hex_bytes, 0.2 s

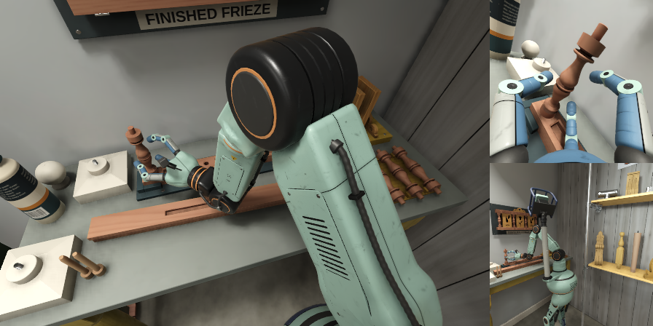R -255 456 429, -87 0 50, 50 -1 87, 64, tips 0 -41 147, 35 20 146, -35 20 147. Base. Head -17 49. Camera 560, 0 75 66, 100 0 0

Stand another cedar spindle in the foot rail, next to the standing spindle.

91181A6B97AC73084D8B5800800800800800800800800800800800800800800
